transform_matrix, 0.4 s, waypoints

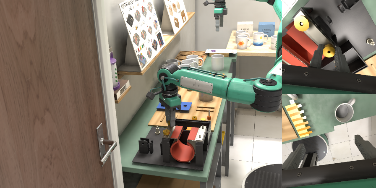R 516 -397 307, 0 0 -100, 0 -100 0, 110. L 513 597 148, 0 0 -100, 69 -72 0, 25. Base. Camera 69 1851 849, 38 -84 -39, -92 -38 -7
right matrix: 1.000 0.000 -0.002 0.516 0.000 -1.000 0.001 -0.397 -0.002 -0.001 -1.000 0.307; gripper: 0.110
left matrix: 0.721 0.693 -0.002 0.513 0.693 -0.721 0.004 0.597 0.001 -0.004 -1.000 0.148; gripper: 0.025
base: 0.000 0.000 0.000

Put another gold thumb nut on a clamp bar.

right matrix: 1.000 0.000 -0.001 0.516 0.000 -1.000 0.001 -0.397 -0.001 -0.001 -1.000 0.307
left matrix: 0.992 -0.124 0.001 0.513 -0.124 -0.992 -0.005 0.597 0.002 0.005 -1.000 0.146; gripper: 0.000
